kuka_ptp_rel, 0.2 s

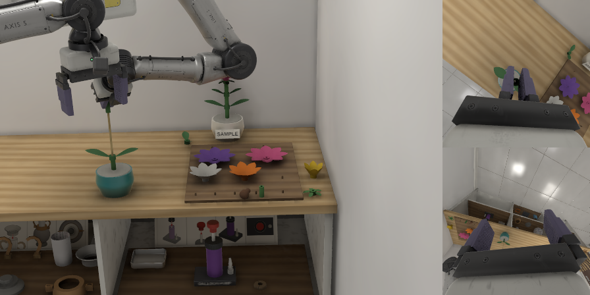R joints 76 35 -76 105 81 -98 68, 505 -139 493, 0 0 -100, 0 -100 0, 94. L joints 6 36 -96 137 48 -95 100, -80 110 278, -71 2 -71, 3 100 0, 12. Torso joints 594. Base. Camera 1715 -580 927, -80 46 -39, 52 86 -3

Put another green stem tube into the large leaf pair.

L: PTP_REL {A1 -0.18, A2 0.15, A3 0.03, A4 -3.73, A5 -0.33, A6 2.57, A7 -2.89}
L: GRIP(0.0)
